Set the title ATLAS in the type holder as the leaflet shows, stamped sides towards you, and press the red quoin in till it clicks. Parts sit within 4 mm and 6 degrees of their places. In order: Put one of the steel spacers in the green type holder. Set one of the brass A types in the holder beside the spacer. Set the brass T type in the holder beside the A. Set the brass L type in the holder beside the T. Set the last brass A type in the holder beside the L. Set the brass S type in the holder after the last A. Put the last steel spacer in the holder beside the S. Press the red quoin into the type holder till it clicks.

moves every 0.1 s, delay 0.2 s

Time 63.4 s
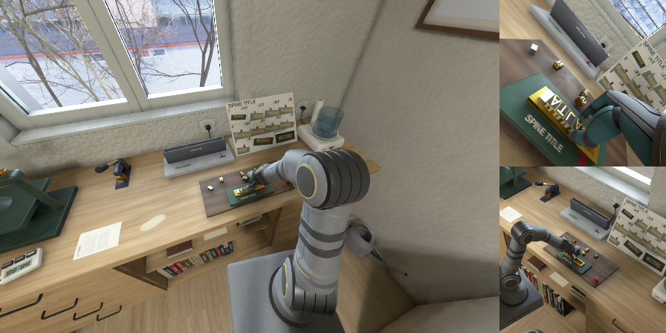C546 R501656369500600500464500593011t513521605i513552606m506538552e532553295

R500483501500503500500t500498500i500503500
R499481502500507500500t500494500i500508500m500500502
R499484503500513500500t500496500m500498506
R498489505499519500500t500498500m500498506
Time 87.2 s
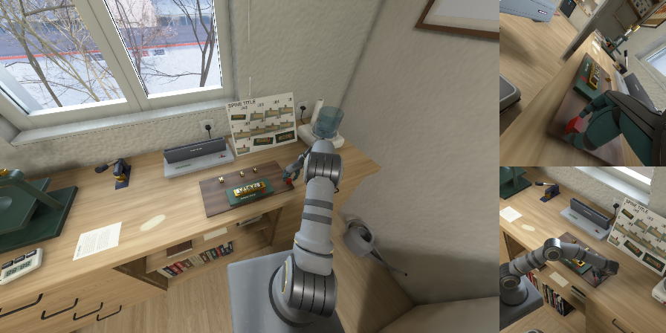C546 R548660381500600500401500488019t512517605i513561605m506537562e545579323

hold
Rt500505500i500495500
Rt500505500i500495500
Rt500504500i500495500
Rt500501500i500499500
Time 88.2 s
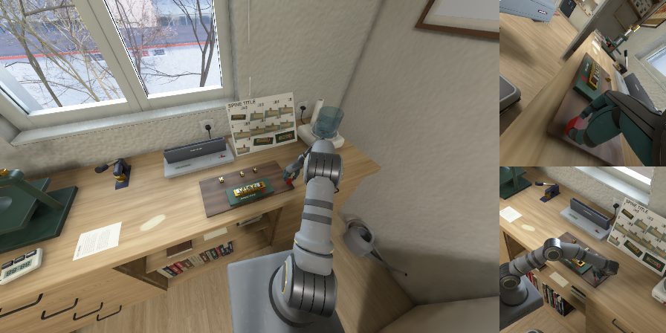C546 R548660381500600500401500488008t513524604i513554605m506537559e545579323

R500488500
R500475500500501500500m500500497
R497464500500504499500
R485462497500516498500m500500498e484468479
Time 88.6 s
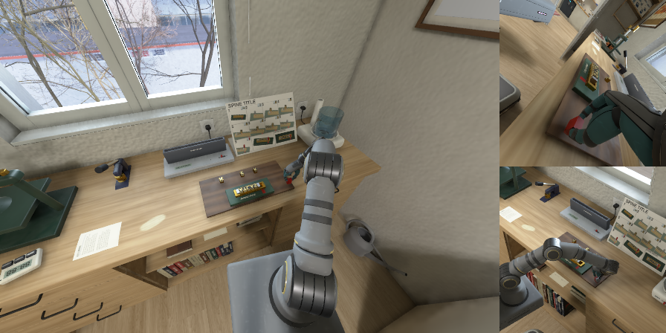C546 R548657381500600500401500488008t513524604i513554605m506537557e545578322

R471468495500530495500
R459479492499542494500m500500498
R454488491498549493500
R452495490497552493500
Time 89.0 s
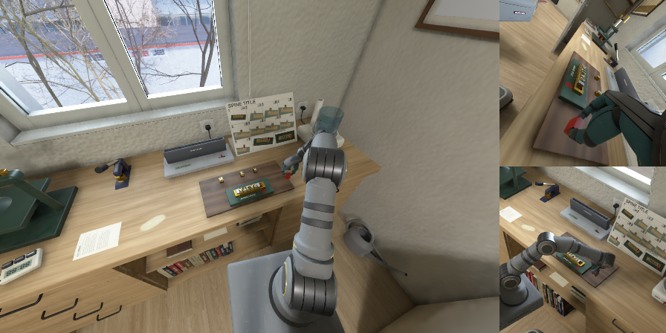C546 R541647380504600499401504513008t513524604i513554605m506537555e539566314

R451498490497553494500m500501498
R452499491496553494500
R453500491495552495500
R459501493495546495500
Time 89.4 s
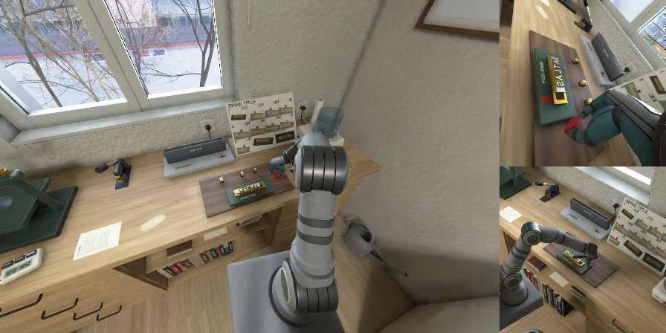C546 R524646376510599490429514569009t513524604i513554605m506538553e530556301

R465502495495538496500
R477505498496526498500
R487506499498515499500
R495506500
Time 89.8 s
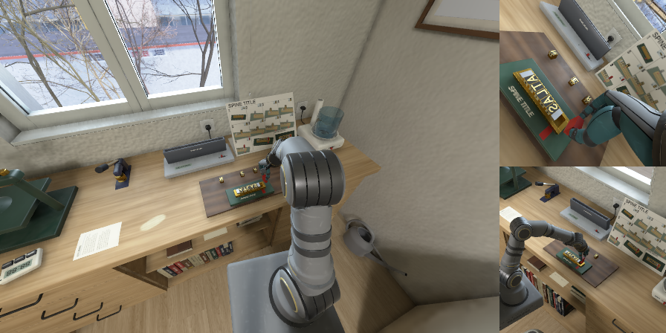C546 R515646374508598482459520589009t513524604i513554605m506538552e523553295

hold
hold
hold
hold
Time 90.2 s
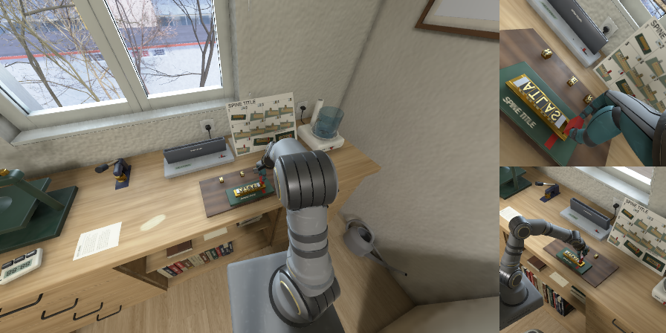C546 R513648374508598481464521591009t513524604i513554605m506538552e521554295

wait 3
R500504501
R500508501
R498510500
R497509499
R498506499
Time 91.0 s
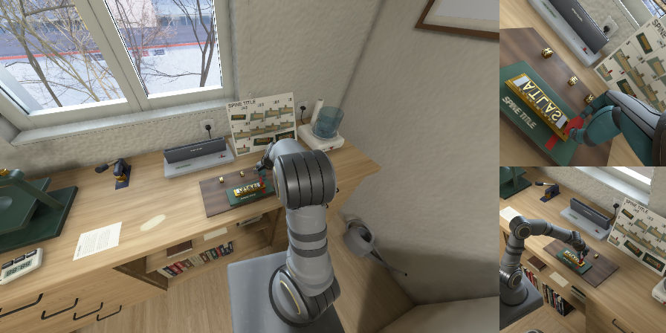C546 R513650374508598480464521591009t513524604i513554605m506538552e521554296

R499505500
hold
R499503501
R499502502
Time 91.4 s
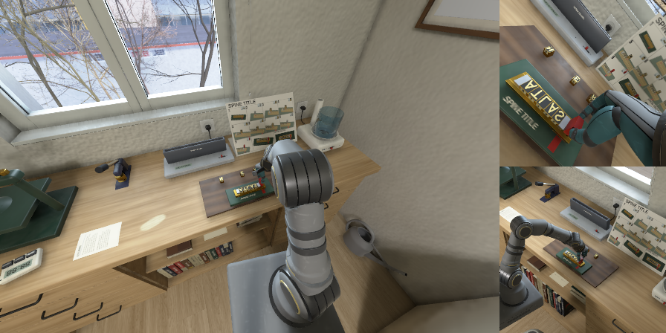C546 R512652374508598481464521591009t513524604i513554605m506538552e521555297

R499501503501501501500
R500501502504500502500
R501501499507500503500
R502502497510500504500
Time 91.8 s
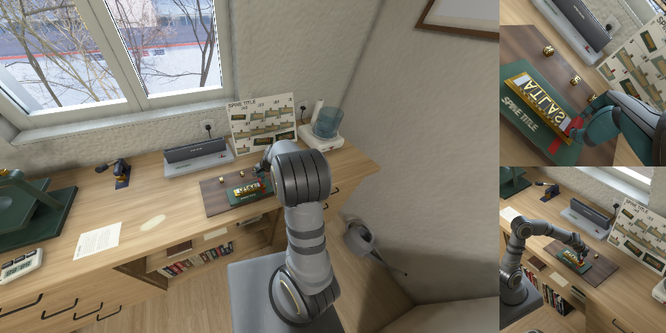C546 R512652374507598481464520591009t513524604i513554605m506538552e521555297

R503503496512500505500
R503504496513500505500
R504504496512500504500
R504504497
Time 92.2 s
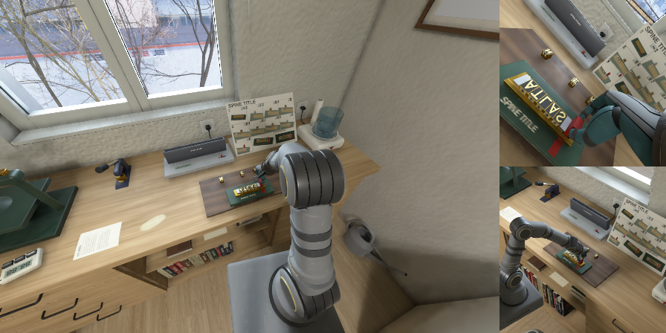C546 R512653374502600493463507593009t513524604i513554605m506538552e526553295

hold
hold
hold
hold
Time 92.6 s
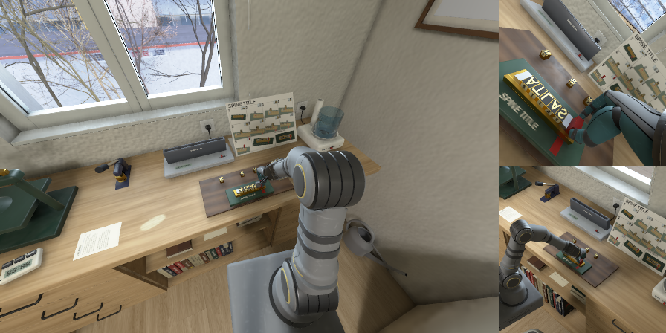C546 R513654373500600500463500593009t513524604i513554605m506538552e530552294

hold
R500501500t501514496i501489497m500500501
Rt502523491i503480492
R500503500t503528488i504475489
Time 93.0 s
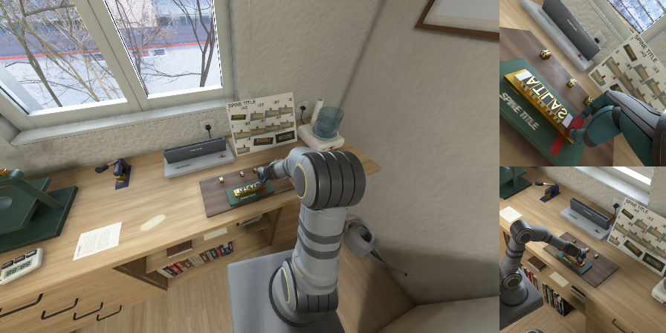C546 R513654373500600500464500593009t513524604i513554605m506538552e530552294

R500503501i505474488
R500505501t503527488i505473488
R500506501
R501507501
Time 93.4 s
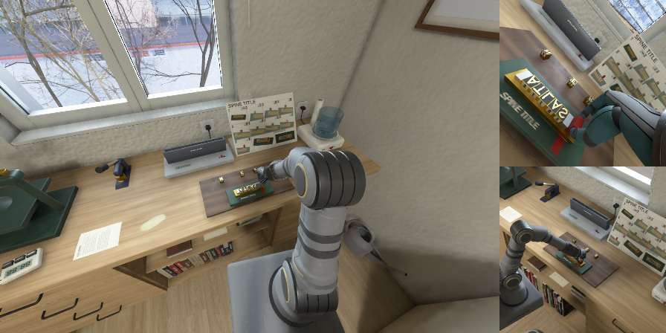C546 R513654373500600500463500593007t513526604i513554605m506538553e530552295

R501508501
R500509501
hold
R500508501
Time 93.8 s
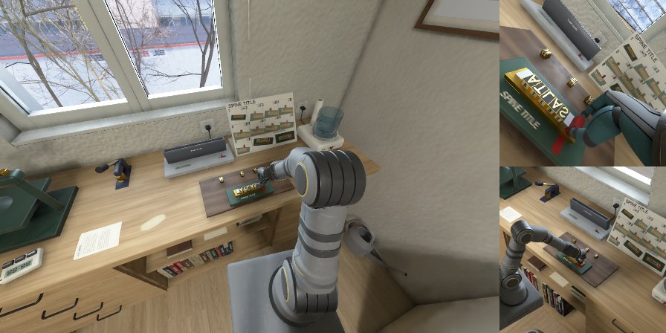C546 R513655373500600501463499593007t513526604i513554605m506538553e531553295

hold
hold
hold
R500504501t503524491i505476490m500500499
R500501501t501517495i503482494
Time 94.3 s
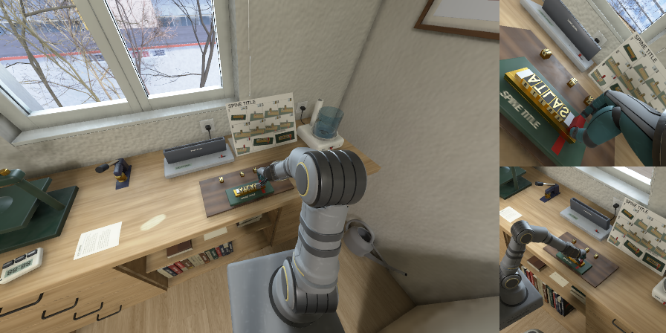C546 R513655374500600501464499593007t513526604i513554605m506538553e531553296

R500500501t501513497i502486496
R500499501t501510497i502489497
R500499501t501508498i502492498
R500498501t500507498i501493498
